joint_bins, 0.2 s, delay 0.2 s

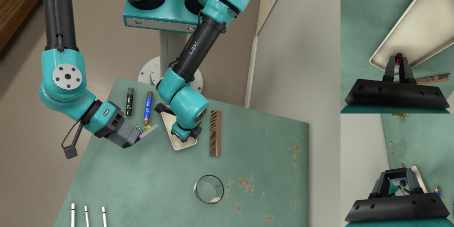R joints -9 51 60 42 50 -8, 811 -45 1050, 32 79 -52, 1 -55 -83, 43. L joints -14 53 88 -32 44 -86, 721 110 870, 9 2 -100, -83 56 -6, 15. Camera 964 65 1588, -40 -2 -92, -12 99 3

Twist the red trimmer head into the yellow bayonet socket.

128 128 128 128 128 128 89 127 126 127 130 131 126 1
